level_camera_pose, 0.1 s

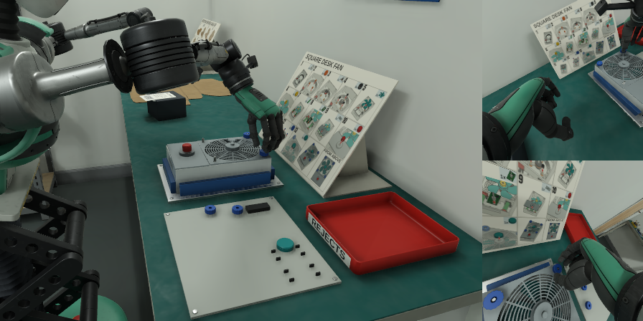R 60 333 831, 0 100 1, 86 1 -51, 24, tips 15 27 124, 21 67 126, 4 66 125, -12 67 122, -28 69 110. L -171 263 1101, 6 95 -30, -98 0 -22, 31, tips 16 -15 107, 16 -78 107, 6 -43 74, -10 -40 66, -22 -39 59. Base. Camera 433, 1 42 91, 100 -2 0
R515583458500600501586501449024t500500500i500500500m500500500r500500500l500500500 L457566525506595470402500478031t500500500i500500500m500500500r500500500l500500500 B500500500

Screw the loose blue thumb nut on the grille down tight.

R515583458500600500596501474025 L457566525506595470402500478030t499500500
